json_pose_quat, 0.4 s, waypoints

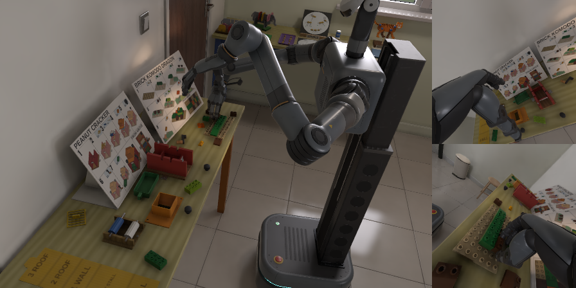R 538 -251 30, 2 5 -100, 24 97 6, 24, tips 16 27 123, 25 69 125, 6 67 124, -14 43 57. L 542 246 424, 0 0 -100, -100 0 0, 96, tips 17 13 122, 29 -106 123, 6 -107 125, -18 -107 121. Camera 424 1286 977, 5 -81 -59, -99 -12 7
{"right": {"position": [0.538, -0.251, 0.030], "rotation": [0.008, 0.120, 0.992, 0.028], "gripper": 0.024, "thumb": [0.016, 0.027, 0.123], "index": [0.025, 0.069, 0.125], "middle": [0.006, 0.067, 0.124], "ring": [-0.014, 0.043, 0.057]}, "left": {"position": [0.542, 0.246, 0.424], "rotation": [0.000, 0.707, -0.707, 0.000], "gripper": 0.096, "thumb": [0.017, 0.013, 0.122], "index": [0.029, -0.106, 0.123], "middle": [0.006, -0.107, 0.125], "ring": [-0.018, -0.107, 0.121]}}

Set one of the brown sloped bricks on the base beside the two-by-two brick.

{"right": {"position": [0.536, -0.250, 0.025], "rotation": [0.008, 0.116, 0.993, 0.028], "gripper": 0.010, "thumb": [0.020, 0.053, 0.114], "index": [0.025, 0.053, 0.121], "middle": [0.006, 0.054, 0.119], "ring": [-0.013, 0.043, 0.057]}, "left": {"position": [0.543, 0.246, 0.423]}}
